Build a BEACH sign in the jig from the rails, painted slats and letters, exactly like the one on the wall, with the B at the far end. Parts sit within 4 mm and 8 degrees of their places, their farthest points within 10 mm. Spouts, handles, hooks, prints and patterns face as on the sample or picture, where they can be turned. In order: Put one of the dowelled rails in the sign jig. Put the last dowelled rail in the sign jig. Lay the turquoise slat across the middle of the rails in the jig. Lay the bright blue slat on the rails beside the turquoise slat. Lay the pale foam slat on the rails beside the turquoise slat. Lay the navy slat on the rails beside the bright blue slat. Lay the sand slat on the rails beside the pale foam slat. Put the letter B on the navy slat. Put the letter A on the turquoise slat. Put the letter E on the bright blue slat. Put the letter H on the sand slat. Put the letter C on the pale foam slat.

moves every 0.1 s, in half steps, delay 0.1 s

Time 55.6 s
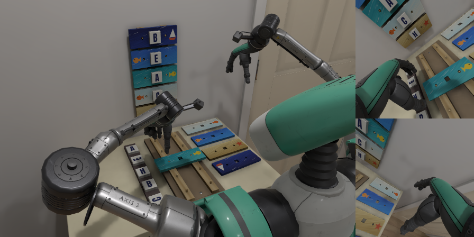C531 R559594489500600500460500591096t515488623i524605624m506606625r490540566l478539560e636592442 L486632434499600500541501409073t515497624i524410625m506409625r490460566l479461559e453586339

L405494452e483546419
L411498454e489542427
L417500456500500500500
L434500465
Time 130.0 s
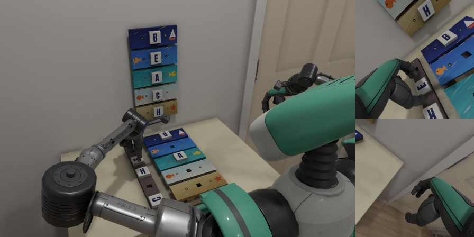C531 R595631481500600501459500591047t515515624i524578626m506578625r490540566l478539559e677607420 L464651445500600499540499408051t515486624i523420625m506420625r490460566l479461560e450595340

hold
hold
hold
L501512498
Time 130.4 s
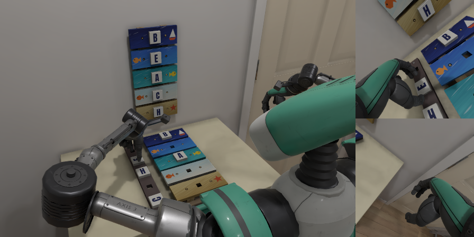C531 R595631481500600501459500591047t515515624i524578626m506578625r490540566l478539559e677607420 L464651445500600500540500408051t515486624i523420625m506420625r490460566l479461560e450595341

L501524498
L500528500
L500524500t500497500i500503500m500503500
L500516500t500495500i500505500m500505500
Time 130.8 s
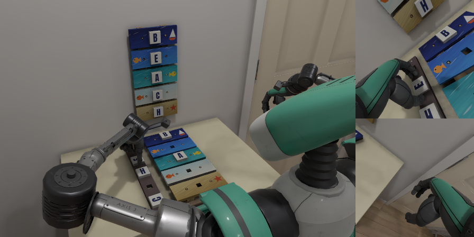C531 R595631481500600501459500591047t515515624i524578626m506578625r490540566l478539559e677607420 L464656445500600500540500408051t515486624i523420625m506421625r490460566l479461560e450596341

L501510498i500505500m500505500
Lt500496500i500505500m500505500
Lt500496500i500505500m500505500
Lt500501500i500505500m500505500
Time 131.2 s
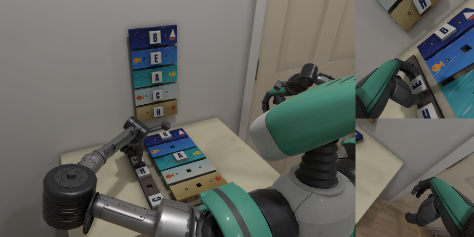C531 R595631481500600501459500591047t515515624i524578626m506578625r490540566l478539559e677607420 L464658445500600500540500408040t515482624i523426625m506426625r490460566l479461560e450597341

Lt500495499i500502499m500502499
L498498499t501482497i499506499m500506498r500500497l500500498
L498488499t502470492i499511497m499511496l500500497
L500472500t503469491i499514497m499514495r500500497l501500497
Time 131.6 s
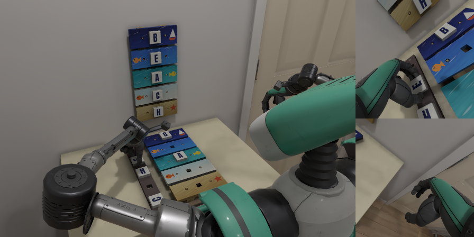C531 R595631481500600501459500591047t515515624i524578626m506578625r490540566l478539559e677607420 L464658445500600500540500408037t515480624i523428625m506428625r490460565l479461559e450597341

L502452501500502500500t503469491i499517496m499516495r500500497l501499497
L504440501500504500500i498517496r500500497
L507448503500512500500r500500497l500500498e504482495
L515468507500520500500t503469490r500500497l500500498
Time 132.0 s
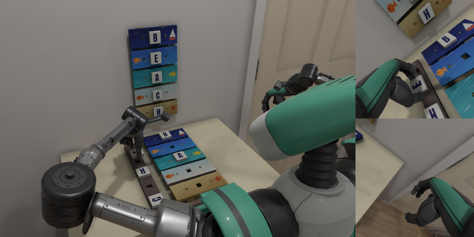C531 R595631481500600501459500591047t515515624i524578626m506578625r490540566l478539559e677607420 L465648445500600500538500407036t515479624i524428625m506428625r490460561l479460555e450595340

L520486511500530500500
L526496513500536500500r500499498l500499498
L527500514498538499500
L528500513498538499500
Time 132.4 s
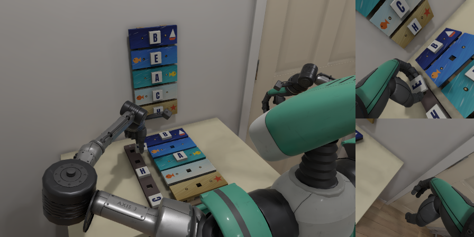C531 R595631481500600501459500591047t515515624i524578626m506578625r490540566l478539559e677608420 L469645448500600499516499401036t515479624i523428625m506428625r491459558l479460553e451594341

L528500513500540500500t502469490i499516496r499499498l500499499
L528500513501540498500
L527498514501540498500
L527498514501540498500r500498499e505502522
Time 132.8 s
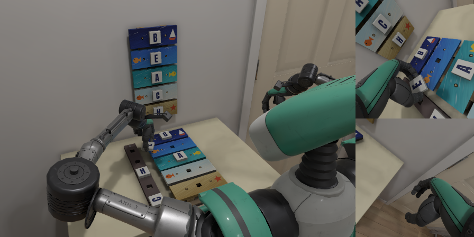C531 R595631481500600501459500591047t515515624i524578626m506578625r490540566l478539559e677608420 L475645450500600499487499401036t515479624i524428625m506428625r490458556l478459551e451596344

L528500513500540500500
L528500513500538500500
L528500513500538500500
L527500514501540498500
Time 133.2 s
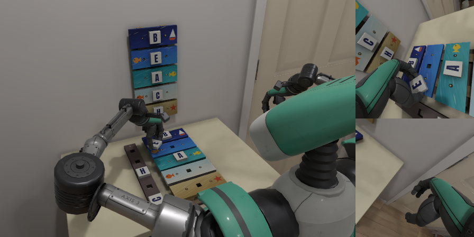C531 R595631481500600501459500591047t515515624i524578626m506578625r490540566l478539559e677607420 L481645453500600499459499409036t515479624i524428625m506428625r490457556l478458551e452597350

L527500514501540498500
L528500513500540500500
L528498513500538500500
L528500513500538500500e517508539
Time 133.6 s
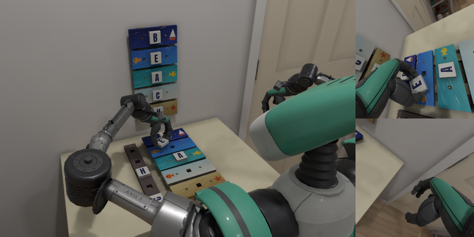C531 R595631481500600501459500591047t515515624i524578626m506578625r490540566l478539559e677607420 L487645456500600499434499424036t515479624i524428625m506428625r490457556l478458551e454600357

L528500513500540500500e522502543
L528502513500540500500
L526506513501536498500
L522516510501532498500
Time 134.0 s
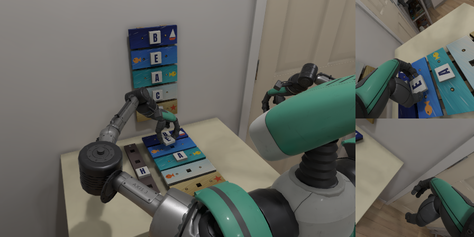C531 R595631481500600501459500591047t515515624i524578626m506578625r490540566l478539559e677607420 L493645459500600500416500446036t515479624i524428625m506428625r490457556l478458551e458601366

L517514508500524500500
L512512504500516500500
hold
L500502500500502500500
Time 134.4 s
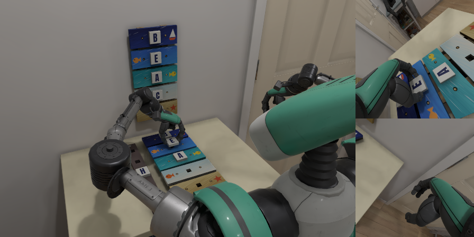C531 R595631481500600501459500591047t515515624i524578626m506578625r490540566l478539559e677607420 L496648461500600500408500460036t515479624i524428625m506428625r490457556l478458551e462604372

hold
hold
L503504500
L503508500500502500500
L502510501
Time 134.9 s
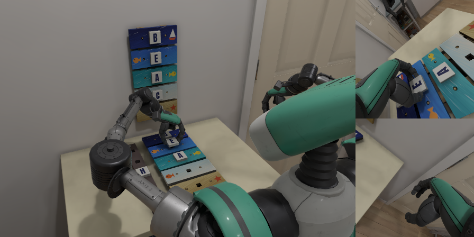C531 R595631481500600501459500591047t515515624i524578626m506578625r490540566l478539559e677607420 L496649461500600500408500461036t515479624i524428625m506428625r490457556l478458551e462604372

L500510500
L500512500
L500514500
L500520500
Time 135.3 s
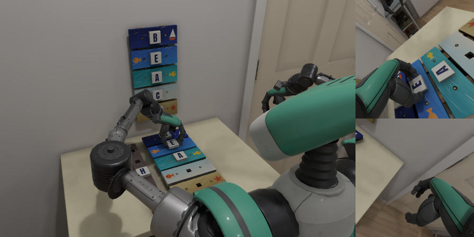C531 R595631481500600501459500591047t515515624i524578626m506578625r490540566l478539559e677607420 L497651461500600500408500461036t515479624i524428625m506428625r490457556l478458551e462605372

L498524499
L498518499
hold
L500516500
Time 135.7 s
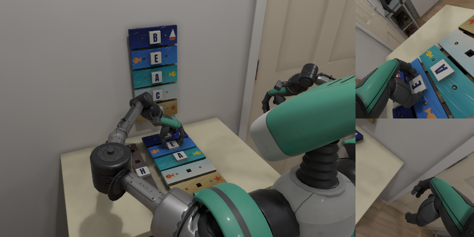C531 R595631481500600501459500591047t515515624i524578626m506578625r490540566l478539559e677607420 L497653461500600501408501461036t515479624i524428625m506428625r490457556l478458551e462606372

hold
L498514499t502476494i498512497m500512496
L498508499t501492499i499504499m500504499
L498502499t500501500i500499500m500499500
L498500499t500501500i501499500m500499500
Lt500501500i501498500m500498500
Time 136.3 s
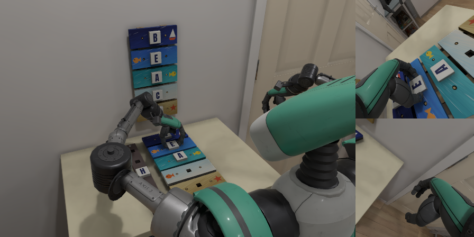C531 R595631481500600501459500591047t515515624i524578626m506578625r490540566l478539559e677607420 L497653461500600500408500461039t515481624i523427625m506427625r490457556l478458551e462606372

Lt500502500i500498500m500498500
Lt500505500i500495500m500495500r500501501l500501501
Li500495500m500494500r500501502l500501504
Lt500501500i500499500m500496500r500502506l500501503
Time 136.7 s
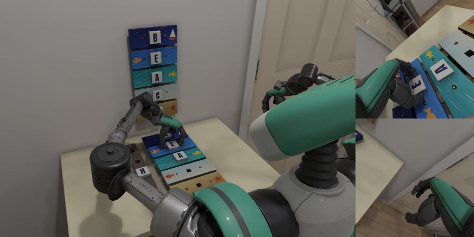C531 R595631481500600501459500591047t515515624i524578626m506578625r490540566l478539559e677607420 L496653461500600500408500461047t515485624i524423625m506423625r490458556l478459552e462606372

L500490500i500501500m500497500r500501504l501502503
L500476500i500501500l501502503e503480503
L493470492m500501500r500502503l501501503e496480492
L485474477r500502503
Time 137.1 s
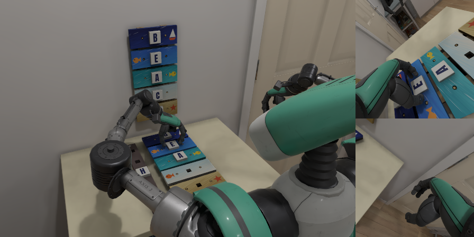C531 R595631481500600501459500591047t515515624i524578626m506578625r490540566l478539559e677607420 L496650461500600500408500461049t515485624i524422625m506420625r490459561l479461556e462605372

L467486455r500501503l500500502
L447492435m500501500
L434498419500498500500r500499502l500500501
L429500412e459504411
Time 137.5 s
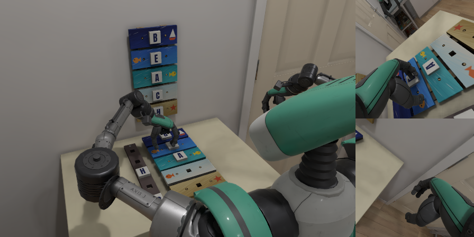C531 R595631481500600500459500591047t515515624i524578626m506578625r490540566l478539559e677608420 L488647450500600500408500461048t515485624i524422625m506422625r490461565l478461559e457604363

L432504415e468502412
L439512420499500502500e476506419
L451518437
L467522458l500500501
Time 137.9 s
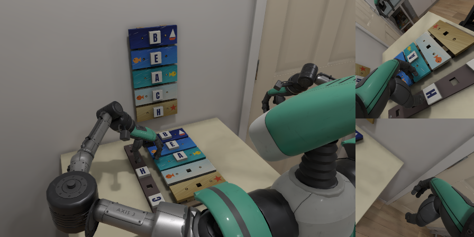C531 R595631481500600501459500591047t515515624i524578626m506578625r490540566l478539559e677608420 L474649433499600501408499460048t515485624i524422625m506422625r490460566l478461559e449605345

L484514479
hold
hold
hold
